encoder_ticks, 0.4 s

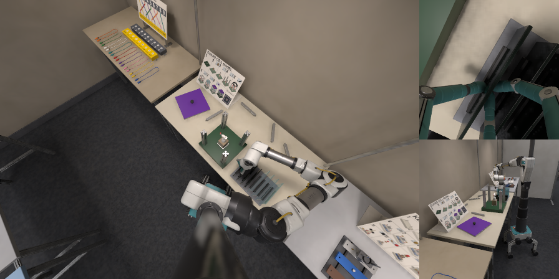R joints 72 45 -103 123 -116 76 16, 306 -114 896, 0 0 -100, -39 -92 0, 7, tips 0 -12 200, 10 6 200, -6 4 200. Torso joints 496. Base. Head 24 69. Camera 27 15 1995, 33 15 -93, 40 -92 0
2870,2561,872,3449,733,2917,2229,7,0,-12,200,10,6,200,-6,4,200,496,0,0,2048,2319,2830

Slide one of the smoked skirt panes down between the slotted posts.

2884,2565,882,3464,750,2931,2232,4,0,4,194,-8,-5,192,12,-7,191,496,0,0,2048,2319,2830
